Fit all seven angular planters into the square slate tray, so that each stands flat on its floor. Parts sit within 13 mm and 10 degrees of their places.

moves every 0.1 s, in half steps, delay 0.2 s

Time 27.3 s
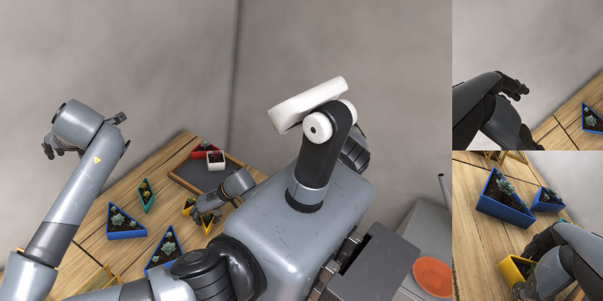C544 R501765436500600500400500497036t517519624i525568626m506576625r487540567e606682461 L426657402500600500573500432096t517513622i529394623m506393625r482393621e433647303

Rt502520496i500497498m500490497
Rt501518496i500495498r500500497
Rt501518496i499492498m500488497r500500497
R500496500r500500497
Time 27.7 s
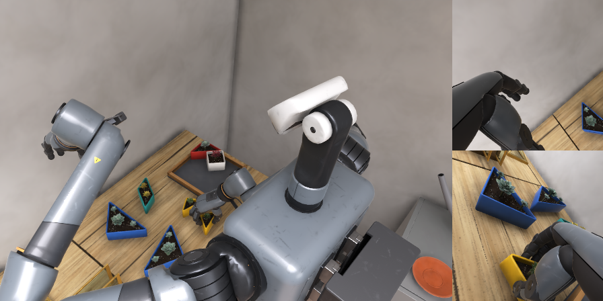C544 R501765437500600500400500497033t517521623i525568624m506574624r487540564e606682461 L426657402500600500573500432096t517513622i529394623m506393625r482393621e433647303

R500482500r500500497
R499464504500498500500r500500497
R506444522500490500500
R514432541500478500500r500501497
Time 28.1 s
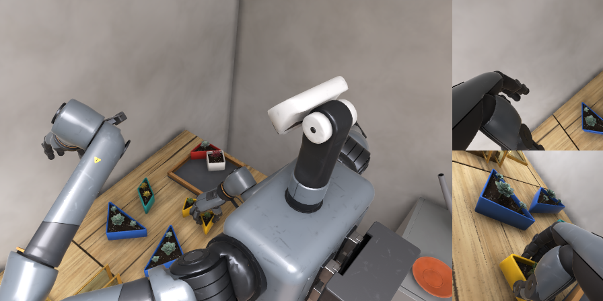C544 R501761437500600500400500496032t517521623i525567624m506573625r487540560e606680463 L426657402500600500573500432096t517513622i529394623m506393625r482393621e433647303

R523440563498466499500
R527454576498460499500
R524470574498464499500r500501499
R518482562500470500500
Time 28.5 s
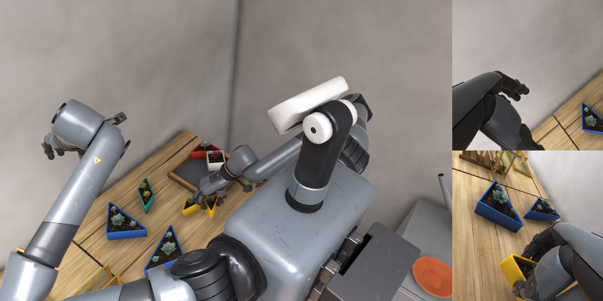C544 R506749449500600500403500474032t517521623i525567624m506573625r487541557e606657471 L426657402500600500573500432096t517513622i529394623m506393625r482393621e433647303

R517490556500474500500
R519492555500474500500
R522492560498468499500e493486502
R523494565498462499500e502514501
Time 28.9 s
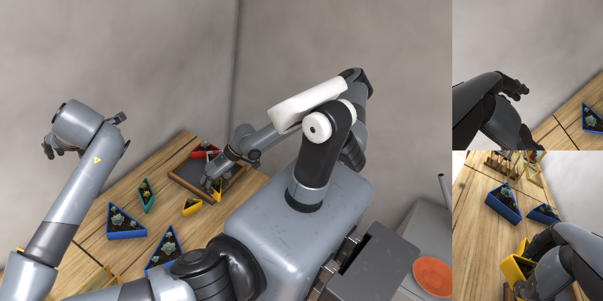C544 R510747462500600501411500455032t517521623i525567624m506573625r487542557e601644474 L426657402500600500573500432096t517513622i529394623m506393625r482393621e433647303

R525496572498458499500
R528500585498452499500
R531502594500448500500
R531504594500446500500
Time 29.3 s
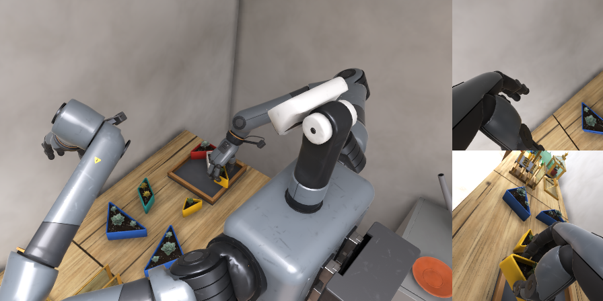C544 R515746478500600500429500430032t517521623i525567624m506573625r487542557e599648474 L426657402500600500573500432096t517513622i529394623m506393625r482393621e432647303

R532506593500448500500
R531508591501450498500
R528508579501456498500e434532507
R521508559501468498500e445520503
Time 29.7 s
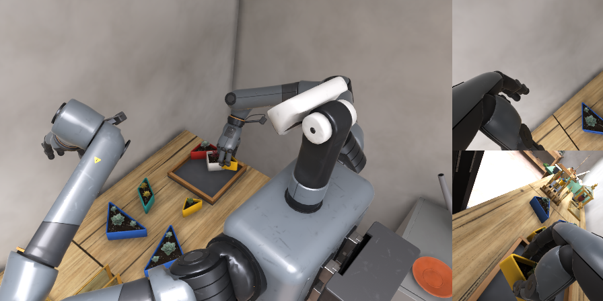C544 R522747498499600500460499408032t517521623i525567624m506573625r487542557e589656476 L426657402500600500573500432096t517513622i529394623m506393625r482393621e432647303

R513506535501480498500
hold
hold
hold
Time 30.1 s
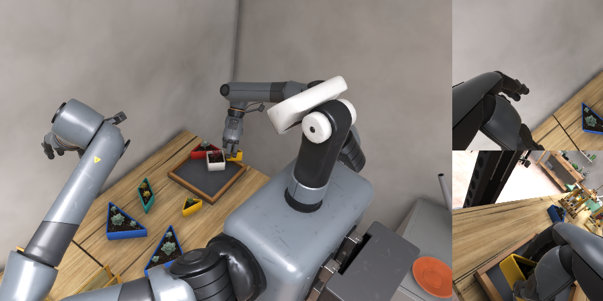C544 R525749506499600499476499403032t517521623i525567624m506573625r487542557e581659476 L426657402500600500573500432096t517513622i529394623m506393625r482393621e433647303

R502498501501500498500t500518496i500494499r500501500
hold
hold
R501502498503492502500
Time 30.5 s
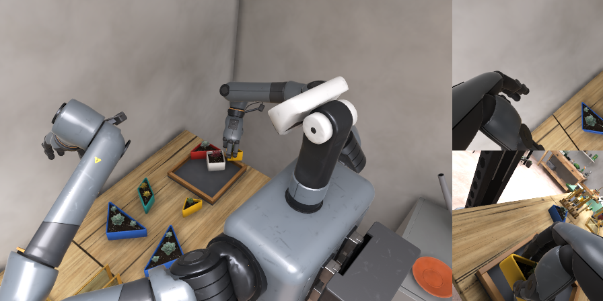C544 R525749506500600500476500403032t517521623i525567624m506573625r486543557e581659476 L426657402500600500573500432096t517513622i529394623m506393625r482393621e433647303

R504504498504486505500
R506508499504488505500
R504514501503494502500
R502520501502496501500
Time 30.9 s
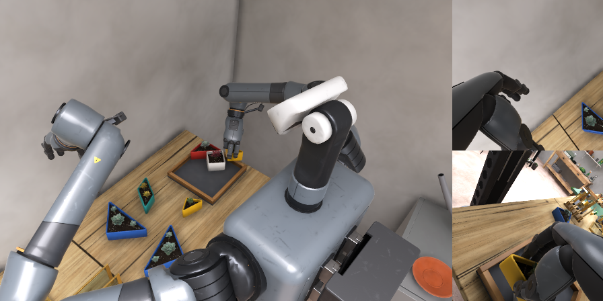C544 R525750506497600502483501401032t517521623i525567624m506573625r486543557e581659476 L426657402500600500573500432096t517513622i529394623m506393625r482393621e432647303

R500524500
R497526500500500500500
R494528501
R497526500
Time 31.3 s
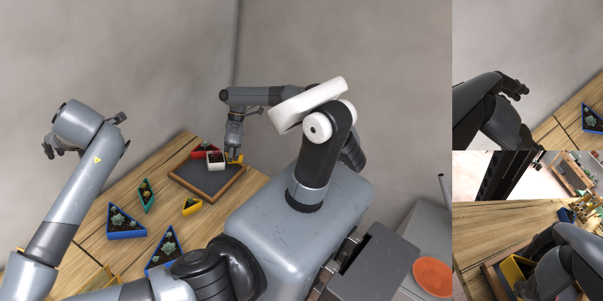C544 R525755507497600502485502401032t517521623i525567624m506573625r486543557e579663476 L426657402500600500573500432096t517513622i529394623m506393625r482393621e433647303

R497524500
R496520505
R496518509
R496516509
